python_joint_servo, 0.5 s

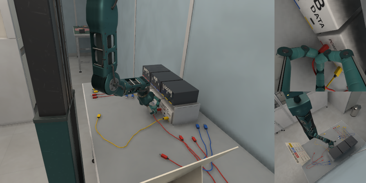R joints -42 -7 85 25 -47 71, 371 237 27, 64 8 -76, 49 -81 32, 6, tips 0 -15 138, -3 -2 129, -14 8 137. Torso joints 845. Base. Camera 62 -694 596, 18 89 -42, 98 -18 3
arm.servo_j([-0.736, -0.125, 1.481, 0.438, -0.824, 1.232])
arm.gripper.move(0.006)
arm.move_thumb(0.000, -0.015, 0.138)
arm.move_index(-0.003, -0.002, 0.129)
arm.move_middle(-0.014, 0.008, 0.137)
torso.move(0.845)
base.move(0.000, 0.000, 0.000)

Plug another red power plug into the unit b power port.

arm.servo_j([-0.770, -0.166, 1.551, 0.407, -0.838, 1.289])
arm.gripper.move(0.023)
arm.move_thumb(0.000, -0.021, 0.137)
arm.move_index(0.015, 0.009, 0.135)
arm.move_middle(-0.018, 0.010, 0.137)
